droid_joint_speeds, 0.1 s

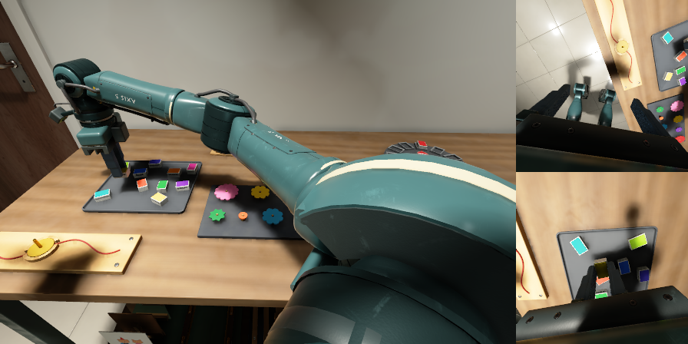R joints 87 24 -71 49 -104 101 -21, 620 -240 61, 0 1 -100, 70 -72 0, 21. L joints 122 10 -98 73 -59 97 -117, 462 4 225, 0 0 -100, 0 -100 0, 110. Torso joints 250. Base. Head -54 37. Camera 81 -70 392, 47 -65 -60, -81 -59 0

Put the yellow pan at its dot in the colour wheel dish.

[-0.08, 0.77, 0.16, 1.13, 0.20, 0.26, 0.57, 0.84, 0.00, 0.00, 0.00, 0.00, 0.00, 0.00, 0.00, 0.00, 0.000, 0.000, 0.000, 0.00, 0.00, 0.00]
